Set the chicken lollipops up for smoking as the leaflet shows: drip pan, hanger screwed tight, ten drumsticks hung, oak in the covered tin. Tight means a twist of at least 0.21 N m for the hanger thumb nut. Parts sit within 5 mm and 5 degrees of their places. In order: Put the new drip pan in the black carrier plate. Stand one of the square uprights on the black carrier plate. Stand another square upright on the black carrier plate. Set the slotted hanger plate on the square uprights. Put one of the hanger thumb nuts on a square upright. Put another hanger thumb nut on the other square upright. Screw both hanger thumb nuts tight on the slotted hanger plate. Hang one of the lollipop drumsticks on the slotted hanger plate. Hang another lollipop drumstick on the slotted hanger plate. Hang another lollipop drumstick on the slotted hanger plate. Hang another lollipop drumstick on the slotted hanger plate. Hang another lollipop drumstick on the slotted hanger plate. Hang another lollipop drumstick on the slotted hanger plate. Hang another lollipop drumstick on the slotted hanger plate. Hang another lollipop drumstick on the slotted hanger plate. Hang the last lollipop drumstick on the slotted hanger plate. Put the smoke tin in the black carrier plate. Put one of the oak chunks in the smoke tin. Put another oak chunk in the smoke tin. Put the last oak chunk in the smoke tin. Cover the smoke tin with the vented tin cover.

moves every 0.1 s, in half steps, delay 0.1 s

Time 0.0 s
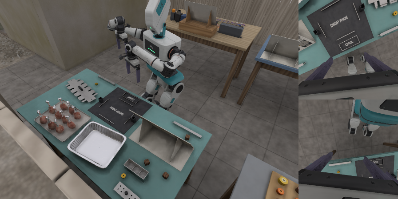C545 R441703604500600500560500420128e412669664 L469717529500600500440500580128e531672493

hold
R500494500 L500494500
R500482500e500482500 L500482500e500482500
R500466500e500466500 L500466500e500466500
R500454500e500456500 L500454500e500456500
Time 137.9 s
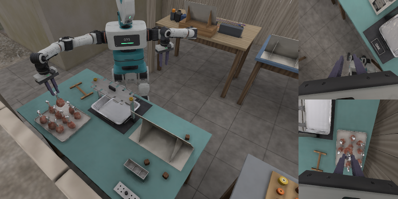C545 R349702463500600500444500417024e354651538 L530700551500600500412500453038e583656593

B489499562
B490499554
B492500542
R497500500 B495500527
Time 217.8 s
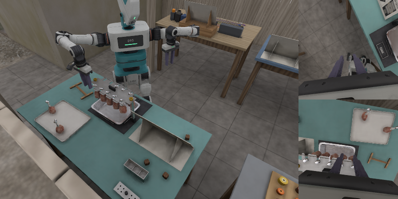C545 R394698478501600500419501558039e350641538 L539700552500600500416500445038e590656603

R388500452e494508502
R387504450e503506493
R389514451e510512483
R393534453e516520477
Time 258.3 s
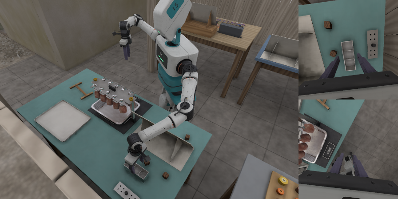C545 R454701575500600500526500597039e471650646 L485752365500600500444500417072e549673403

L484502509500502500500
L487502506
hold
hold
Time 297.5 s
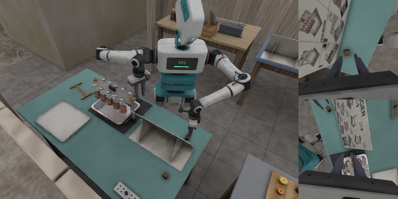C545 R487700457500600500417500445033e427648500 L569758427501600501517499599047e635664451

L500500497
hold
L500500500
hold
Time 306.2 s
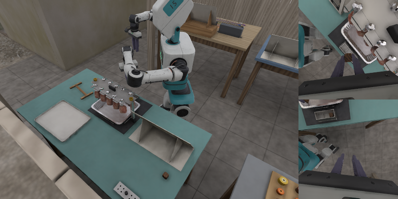C545 R470700604500600500438501578033e507648668 L464724520500600499405500469029e481657447

L520602501502594499500
L520594501500588500500
L516572501500568500500
L512550499500546500500
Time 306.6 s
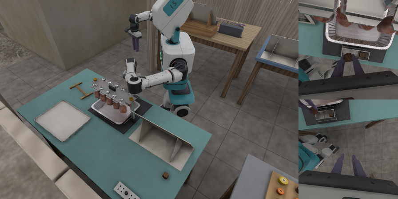C545 R470700604500600500438501578033e507648668 L468748520500600500410500544029e481670447

L506526498500524500500
L503508500500508500500
hold
hold
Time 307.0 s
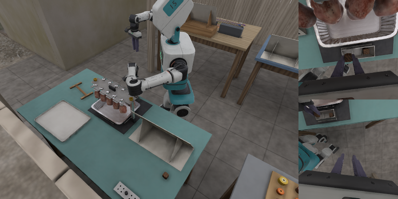C545 R470700604500600500438501578033e507648668 L470753520500600500419500558029e481672447

hold
L494514502500500500500
L491532501500502500500
L496546501
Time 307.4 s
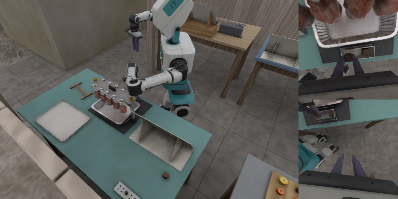C545 R470700604500600500438500578033e507648668 L469755520500600500419500558029e480673448

L498550501
L502544499
L502532499
L502516499
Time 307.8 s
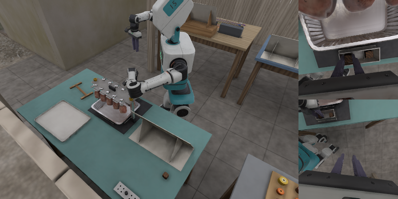C545 R470700604500600500438500578033e507648668 L469766520500600500419500559029e480679449

L502506499
hold
hold
L500500500500500500510
L500500500500500500504
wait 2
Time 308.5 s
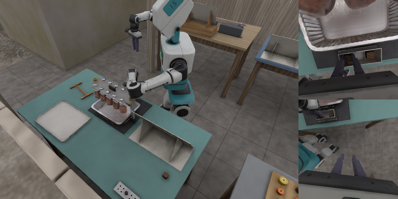C545 R470700604500600500438501578033e507648668 L469766520500600500419500559029e481679449

hold
hold
L500490500
L500470500
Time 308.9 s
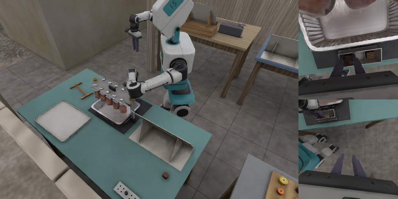C545 R470700604500600500438501578033e507648668 L469767520500600500419500559033e481679449

L500444500500498500500
L499420498500496500500
L499400496500490500500e500442490
L499386491499480498500e507432485
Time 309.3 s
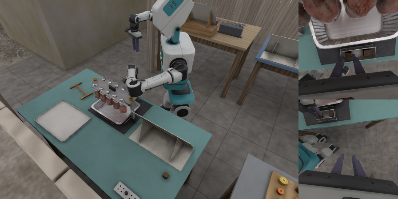C545 R470700604500600500438501578033e507648668 L469752520500600500418500557033e481670446

L499380488500472497500
L498378487500470497500
L496380481498468497500
L496384473498466497500
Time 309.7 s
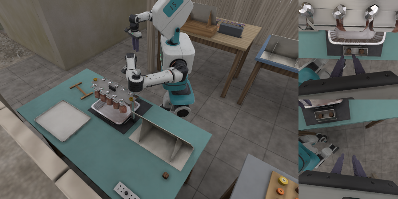C545 R470699604500600500438500578033e507649667 L468725517501600501408500539033e484656443

L492392457499460496500
L486404434499454496500
L481426411498448497500e547468445
L480450395498446497500
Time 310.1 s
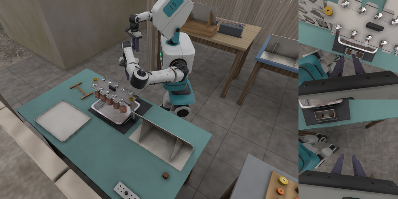C545 R470700604500600500438501578033e507649667 L466705508503600501401502512033e490649438

L478474386498448497500
L475492381498450497500
L476498382498452497500
L477500387498454497500
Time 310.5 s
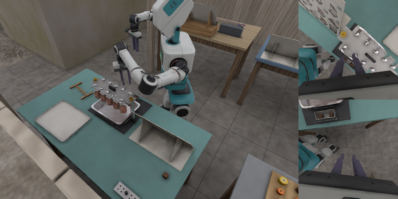C545 R470700604500600500438501578033e507648668 L461697480505600502406505468033e505650421

L481500403496460498500
L486502432497472500500e529500482
L491502460497484500500e516498491
L496498483
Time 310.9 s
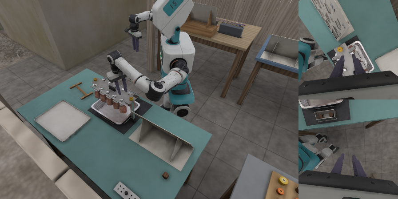C545 R470700604500600500438501578033e507648668 L458698463506600503417506445033e511651417

hold
hold
B500500501
B501500507
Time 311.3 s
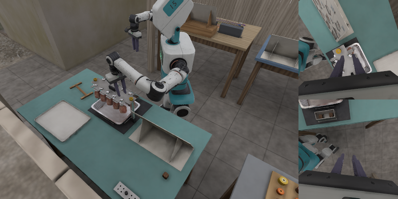C545 R470700604500600500438501578033e507648668 L457697461506600502418506443033e511651417

B503500520
R499500498 B506500534
L500502497 B508500546
B509501557
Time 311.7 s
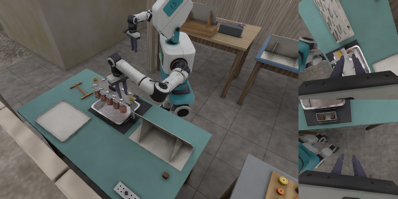C545 R464700597500600500432501573033e493648662 L462697453506600502422506437033e521651412

R499500498 B510501565
L502500499 B511501570
B512501572
L500500500 B512501572
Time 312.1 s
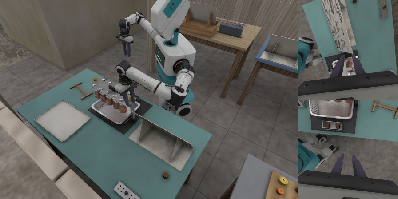C545 R451700579500600500420501560033e472648649 L475698437505600503435506425033e538651407

B511500568
B510500562
B508500553
B506501542
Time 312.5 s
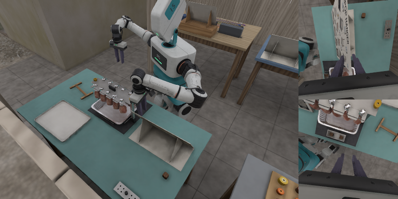C545 R440700552501600500408501540033e442648623 L496698419504600504454506412033e567651406

R501500502 B505501530
L498500501 B503500516
R500500503
hold
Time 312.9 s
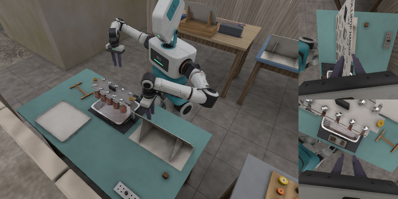C545 R439700543501600500406500533033e436648616 L504698414504600505461506408033e573651406

hold
hold
hold
hold
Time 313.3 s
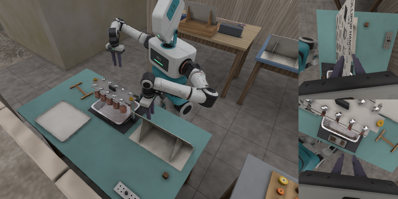C545 R439700543500600500406500533033e437648617 L504698415504600505460506408033e573651406

hold
L508500480500492500513
L518500453499482498500
L531500422500468497500
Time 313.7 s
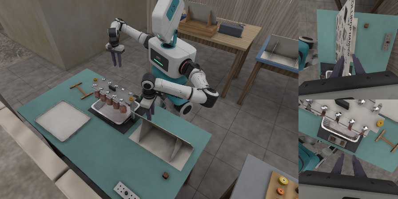C545 R438700543500600500406501533033e436648617 L506698410504600505467506406033e575652406

L540500401499458496500
L546502387499452496500
L547504382497450495500
L547514382497448495500
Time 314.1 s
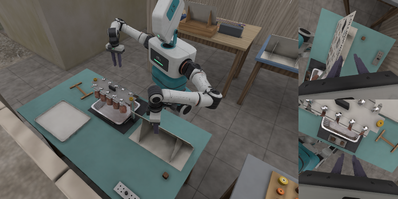C545 R439700543500600500406501533033e436648617 L514698390505600507497507400046e578654406

L546530387497446495500e496504498
L539558399495446493500e494508499
L532584417495448493500
L520606442497454495500
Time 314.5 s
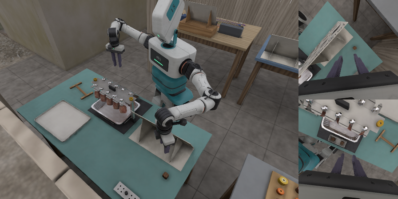C545 R439700543500600500406500533033e436648617 L523707367507599508537505407046e578655405

L512620465497462495500
L506626481497466495500
L502628489496468498500
L501624492496472498500
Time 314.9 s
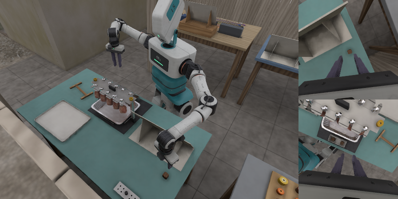C545 R439700543500600500406501533033e436648617 L526733359508599509562502422046e576664404

L503616493496474498500
L502590496497478500500
L500560497497486500500
L499528498500494500500
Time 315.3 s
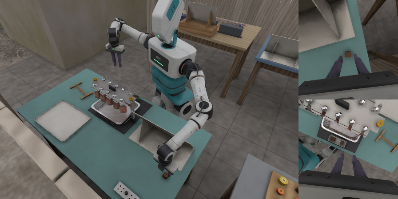C545 R438700543500600500406501533033e436648617 L527756358508599509576500434046e573673404

L500508500500498500500
hold
hold
hold
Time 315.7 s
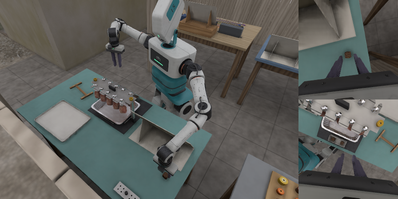C545 R439700543500600500406500533033e436648617 L527758358508599509577500436046e572674404

hold
L500520503
L501540504
L503548505
L502540503
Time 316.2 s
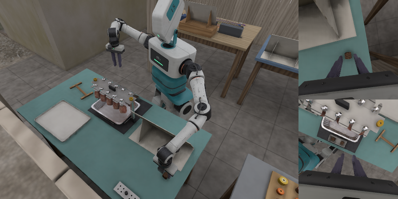C545 R439700543500600500406501533033e436648617 L527763359508599509577500436046e572676404

L502524503
hold
hold
hold
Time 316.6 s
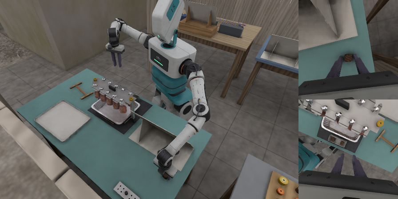C545 R439700543500600500406501533033e436648617 L527768359508599509577500436046e571678405

L500500500500500500460
L500500500500500500460
L500500500500500500460
hold
L500500500500500500464
hold
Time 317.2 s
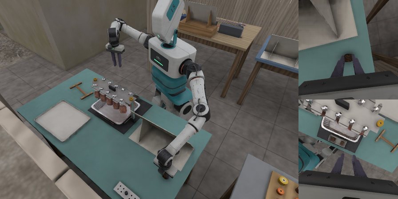C545 R439700543500600500406501533033e436648617 L527768359508599509577500436029e571678405

L500488500
L500466500
L498436501501506502500e519468499
L495408506500516503500e525454497
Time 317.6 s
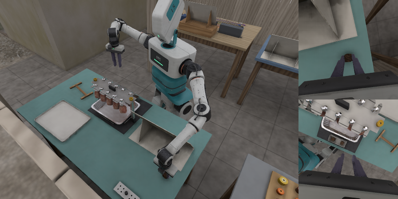C545 R439700543500600500406501533033e436648617 L527763359508599509576500435029e574675404

L497388510500524503500
L496378512501528502500
L494376512501528502500
L494376512501530502500
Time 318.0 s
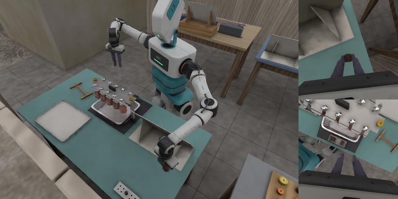C545 R439700543501600500406501533033e436648617 L526738361507600507563501422029e580665405

L491376519501532502500
L486380529501534502500
L476392546501540502500
L465408569500548503500
